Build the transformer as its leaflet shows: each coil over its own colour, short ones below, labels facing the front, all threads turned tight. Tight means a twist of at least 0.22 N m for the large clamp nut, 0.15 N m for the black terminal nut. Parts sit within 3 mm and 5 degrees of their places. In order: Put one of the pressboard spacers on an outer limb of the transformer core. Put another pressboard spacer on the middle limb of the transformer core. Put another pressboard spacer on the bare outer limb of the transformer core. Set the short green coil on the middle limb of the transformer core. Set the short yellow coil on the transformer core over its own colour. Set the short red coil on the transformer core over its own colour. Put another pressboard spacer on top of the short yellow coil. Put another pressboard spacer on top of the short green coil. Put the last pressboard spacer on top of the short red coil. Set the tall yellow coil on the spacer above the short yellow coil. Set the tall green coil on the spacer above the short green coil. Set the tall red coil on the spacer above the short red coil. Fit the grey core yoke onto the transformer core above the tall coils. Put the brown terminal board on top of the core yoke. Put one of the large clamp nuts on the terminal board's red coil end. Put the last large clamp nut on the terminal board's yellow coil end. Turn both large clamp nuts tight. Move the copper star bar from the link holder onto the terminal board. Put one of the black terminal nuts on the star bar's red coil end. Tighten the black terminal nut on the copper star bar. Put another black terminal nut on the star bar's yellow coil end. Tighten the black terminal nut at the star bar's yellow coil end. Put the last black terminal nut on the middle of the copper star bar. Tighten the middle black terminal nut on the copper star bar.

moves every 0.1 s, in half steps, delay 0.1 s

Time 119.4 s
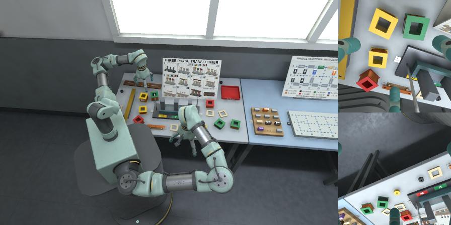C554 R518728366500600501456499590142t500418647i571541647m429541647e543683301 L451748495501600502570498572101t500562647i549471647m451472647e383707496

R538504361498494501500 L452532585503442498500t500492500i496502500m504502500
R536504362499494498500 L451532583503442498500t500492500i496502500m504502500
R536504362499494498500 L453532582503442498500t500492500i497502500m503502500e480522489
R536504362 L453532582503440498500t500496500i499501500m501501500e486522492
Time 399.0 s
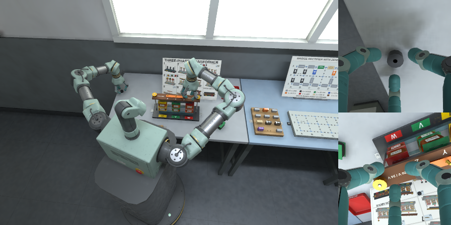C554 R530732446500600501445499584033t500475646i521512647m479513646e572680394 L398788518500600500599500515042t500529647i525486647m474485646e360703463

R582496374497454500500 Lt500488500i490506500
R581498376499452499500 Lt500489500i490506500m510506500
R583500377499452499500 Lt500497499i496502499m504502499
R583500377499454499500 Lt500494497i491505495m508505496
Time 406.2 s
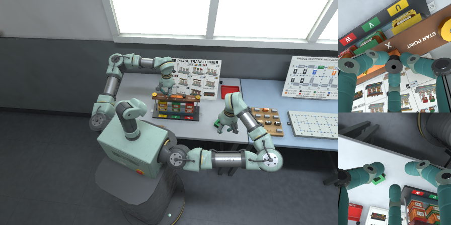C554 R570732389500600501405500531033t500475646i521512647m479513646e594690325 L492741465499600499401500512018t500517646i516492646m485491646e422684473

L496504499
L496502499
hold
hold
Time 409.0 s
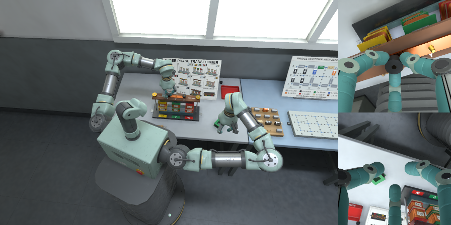C554 R570732388500600501405500531033t500475646i521512647m479513646e594690325 L493743464501600502600499491018t500517646i515492646m485492645e423675470

L496500499500630500500
L496500499500632500500
L494500500500632500500
L494500500500632500500
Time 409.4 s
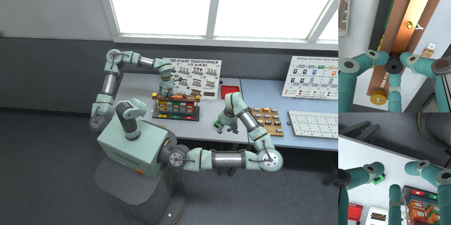C554 R570732388500600501405500531033t500475646i521512647m479513646e594690325 L493743464502600501559500419018t500517646i515492646m485492645e422674469

L494500500499630501500
L494500500501630501500
L497500500501632501500t500492496i488507493m511504495
L497500500500632500500t500497499i496502498m504501499
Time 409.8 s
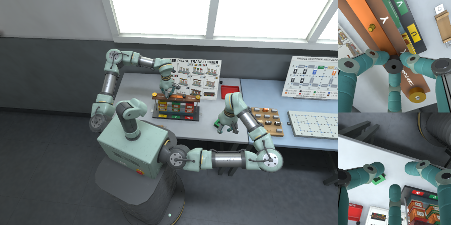C554 R570732388500600501405500531033t500475646i521512647m479513646e594690325 L492743464502600500479500402018t500517646i516492646m485492645e421673469

L497500500499624501500t500501500i501500500m499500500
L497500500500584500500t500502500i502499500m498499500
L497500500500540500500t500503500i502499500m497498500
Lt500503500i502499500
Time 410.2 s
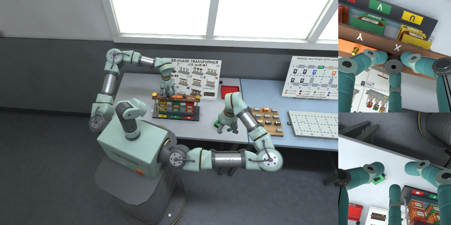C554 R570732389500600501405500531033t500475646i521512647m479513646e594690325 L492744465501600499422500437022t500519646i518491646m483491646e422672469

hold
Lt500502500
L497496497500492500500t500502500i501499500m499499500
L499496499500452500500
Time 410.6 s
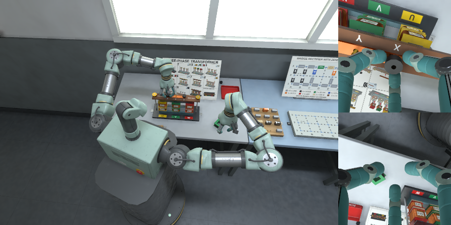C554 R570732389500600501405500531033t500475646i521512647m479513646e594690325 L492744465501600499421500438027t500522646i519490646m481489646e422672469

L500496500501406501500i501499500
L499498501500376503500t500501500
L497498500500366503500m499499500
L497498500499364501500
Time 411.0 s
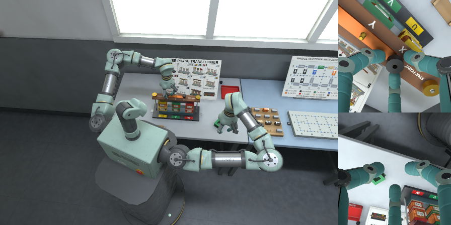C554 R570732389500600501405500531033t500475646i521512647m479513646e594690325 L492743465500600499469499405029t500523646i520489646m481489646e423673469

L496496499500364500500
L496496499501366501500
L494496497501366501500
L497498497500366503500
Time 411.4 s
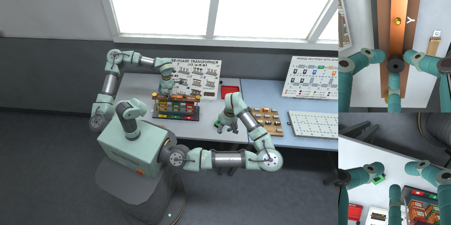C554 R570732389500600501405500531033t500475646i521512647m479513646e594690325 L492743465500600499553499415030t500523646i520489646m480488646e422674469

L496498499500364500500
L497498497500364500500
L497498497500364500500
L497498497499364501500e504504501
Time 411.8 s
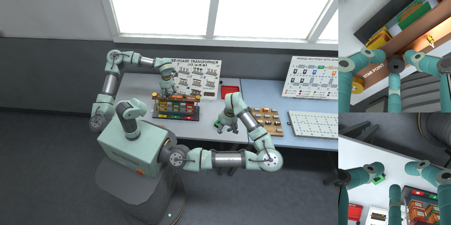C554 R570732389500600501405500531033t500475646i521512647m479513646e594690325 L492743465500600499599499486031t500523646i520489646m480488646e422675470

L497496497500364503500
L497496497501366501500
L497496497501366501500
L497498497500364500500
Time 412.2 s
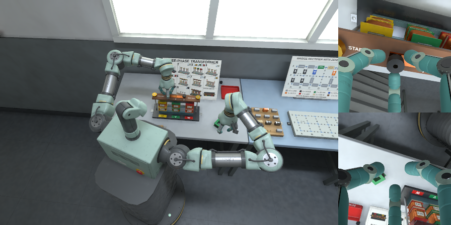C554 R570732389500600501405500531033t500475646i521512647m479513646e594690325 L492743464500600499575500566031t500523646i520489646m480488646e422675470

L499498499500364500500
L499498499500364500500
L499498499500366500500
L499496499500366500500
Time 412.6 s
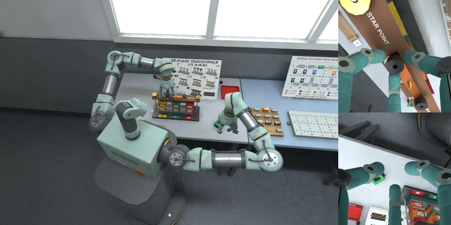C554 R570732389500600501405500531033t500475646i521512647m479513646e594690325 L492743464501600500497500600031t500523646i520489646m480488646e422677471

L499496499500366500500
L499498499500364500500
L497498500500364500500t500497500i497502500m502502500
L497498500500364500500t500491500i496502500m508505500
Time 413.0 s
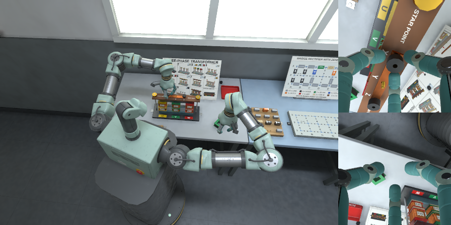C554 R570732389500600501405500531033t500475646i521512647m479513646e594690325 L493743464501600500422500562030t500523646i520489646m480488646e422680472

L497496500500372500500t500496500i496502500
L497498500500412500500t500496500i496502500m503502500
L497498497500466500500t500501500i496502500m499500500
L497498497500538500500t500497499i497501499m503503499
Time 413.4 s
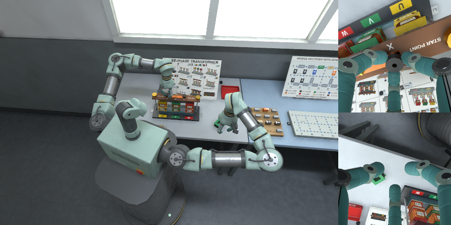C554 R570732389500600501405500531033t500475646i521512647m479513646e594690325 L493743465500600501400500497021t500519647i517491647m485490647e422682472

L497498497500594500500t500492497i492504496m509506496
L497498497500628500500t500489495i490507494m514508493
L497498497500636500500i490508494m514507493
L497498497500638500500t500489495i489509493m515508492
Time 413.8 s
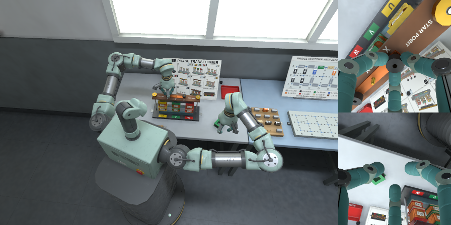C554 R570732389500600501405500531033t500475646i521512647m479513646e594690325 L493743464500600500415500553019t500518646i514490646m485492646e422681472

L496496499500638500500t500488494i488510492m516508491
L494496497500638500500t500487494i487510492m517509491
L494496497500638500500
L494496497500636500500
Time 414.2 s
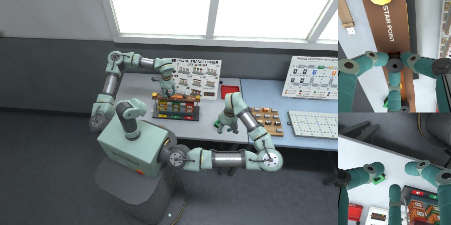C554 R570732389500600501405500531033t500475646i521512647m479513646e594690325 L493743464500600500487500599018t500517646i514491646m486491646e422678471

L496496499500636500500
L494496500500638500500
L494496500500638500500
L494496500500638500500i488511492
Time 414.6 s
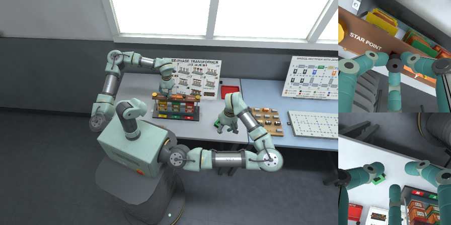C554 R570732388500600501405500531033t500475646i521512647m479513646e594690325 L492743464500600500569500573018t500518646i514491646m486492646e422676470

L494496500500636500500
L496498502500636500500
L496498502501638499500
L496496502501638499500
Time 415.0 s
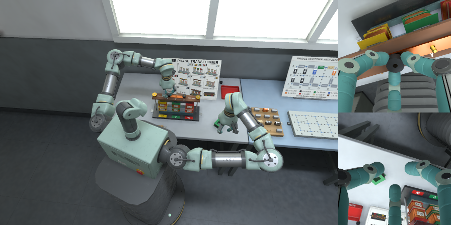C554 R570732388500600501405500531033t500475646i521512647m479513646e594690325 L492743464500600500600500493018t500518647i515492646m486492646e422674469

L497496503500638500500
L499496501501636501500
L499496501500638500500
L499496501500638500500
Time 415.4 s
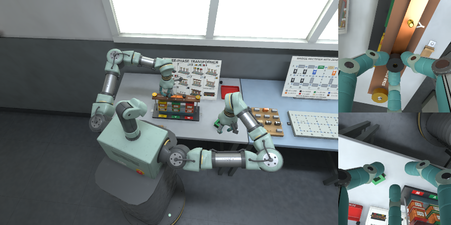C554 R570732389500600501405500531033t500475646i521512647m479513646e594690325 L492743465499600501558501419018t500518647i515492646m486492646e423673469

L500498500500638500500
L499498499500636500500
L499496499500638500500t500490495i491508494m511507493
L499496499500638500500t500497498i497503498m504502498
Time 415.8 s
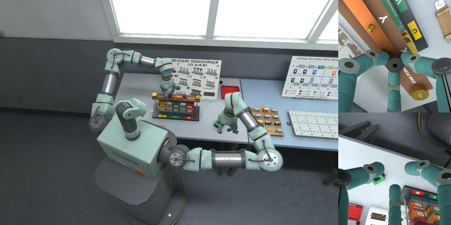C554 R570732389500600501405500531033t500475646i521512647m479513646e594690325 L492743465500600501474501403018t500518647i515492646m487491646e423672468

L499496499500630500500t500501500i501500500m499500500
L497496497500588500500t500502500i501499500m498499500
L497498497500542500500t500503500i502499500m497498500
Lt500504500i503499500m497498500
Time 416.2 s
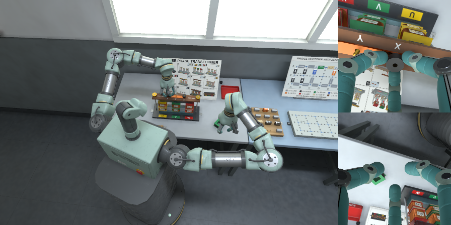C554 R570732389500600501405500531033t500475646i521512647m479513646e594690325 L493743465500600501417500444022t500520647i517490646m484491647e423671468

Lt500503500
Lm497498500
L497498500500492500500i501499500
L497496500500450500500i501499500m498499500
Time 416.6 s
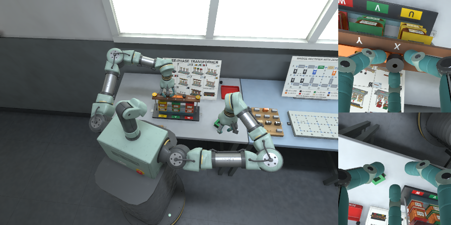C554 R570732389500600501405500531033t500475646i521512647m479513646e594690325 L493743465500600501416500445029t500524647i519490646m481489646e423671468

L496496499501404499500
L496498499501374499500
L496498499501364499500
L496498499500362500500
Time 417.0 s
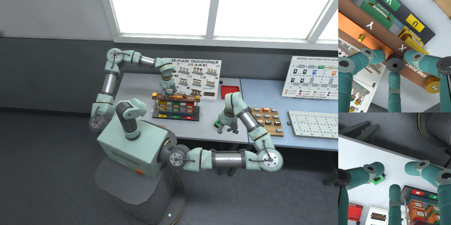C554 R570732389500600501405500531033t500475646i521512647m479513646e594690325 L492743465500600501462501407030t500524647i520489646m480488647e423671468

L496498499499362499500
L496498499499362499500
L496498499501362499500
L496498499501362499500
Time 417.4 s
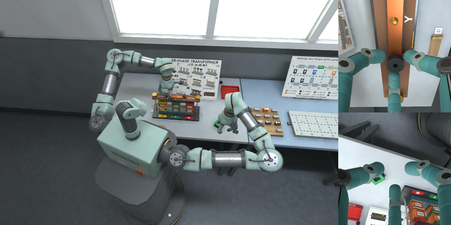C554 R570732389500600501405500531033t500475646i521512647m479513646e594690325 L492743465500600500548500412030t500524647i520489646m480488647e423673469

L497498497500362500500
L497498497500362500500e503502500
L497498497500362500500
L497498497501362499500
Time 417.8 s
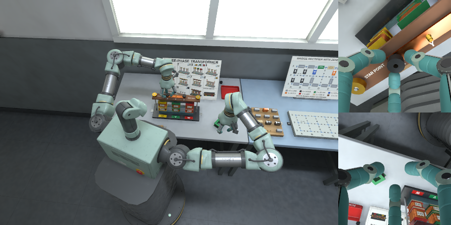C554 R570732389500600501405500531033t500475646i521512647m479513646e594690325 L492743465500600500598500482031t500524647i520489646m480488647e423674469

L497498497501362499500
L497498497500362500500
L497498497500362500500
L497498497500362500500
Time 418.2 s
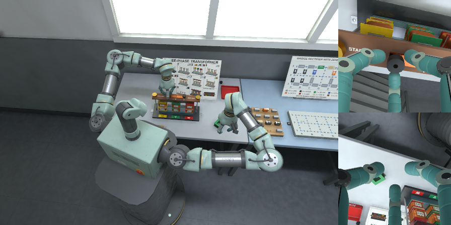C554 R570732389500600501405500531033t500475646i521512647m479513646e594690325 L492743464500600500576500565031t500524647i520489646m480488647e422675470

L497498497501362499500
L499496499501362499500
L499496499501362499500
L499498499499362499500
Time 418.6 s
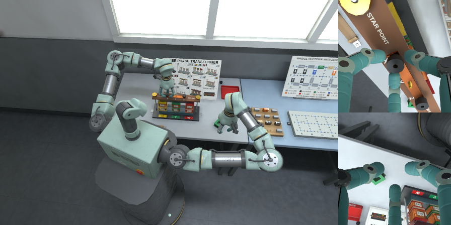C554 R570732389500600501405500531033t500475646i521512647m479513646e594690325 L492743464500600501498499600031t500524647i520489646m480488647e422677470

L499498499499362499500
L500498500499362499500
L499498501500362500500t500496500i497502500m503502500
L497498500500362500500t500495500i496502500m504503500
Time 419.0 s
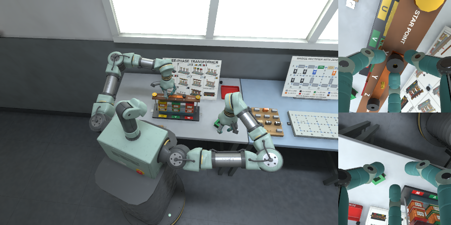C554 R570732389500600501405500531033t500475646i521512647m479513646e594690325 L493743464501600500421500561030t500524647i520489646m480488647e422680471

L497498500500370500500t500495500i496502500
L497498500501412499500t500495500i496502500m504503500
L497498500500466500500t500499500i496502500m504502500
L497498497500538500500t500498499i499501499m501501499
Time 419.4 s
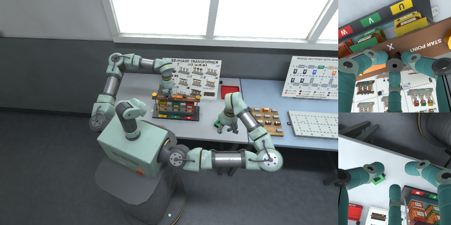C554 R570732389500600501405500531033t500475646i521512647m479513646e594690325 L493743465500600501400500495021t500519647i517491647m484491647e422682472

L497498497500594500500t500494497i492504496m507504496
L497498497500628500500t500489495i487508493m513507493
L497498497500638500500t500486494i484510491m517508491
L497496497500640500500t500487494i485511491
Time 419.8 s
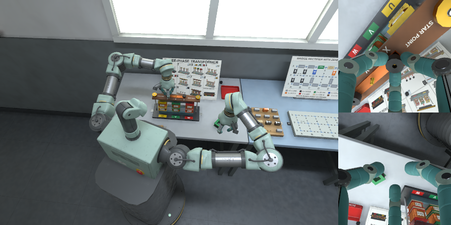C554 R570732389500600501405500531033t500475646i521512647m479513646e594690325 L493743464500600501414500551019t500517646i514490646m484492646e422681472

L494496497500640500500i486511491
L494496497500638500500
L494496497500638500500
L494496497500638500500i487511492
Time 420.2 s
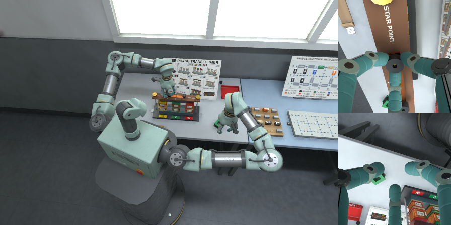C554 R570732389500600501405500531033t500475646i521512647m479513646e594690325 L493743464500600500486500599018t500517646i514491646m485492646e422678471

L496496499500640500500
L494496500500638500500
L494496500500638500500
L494496500500638500500
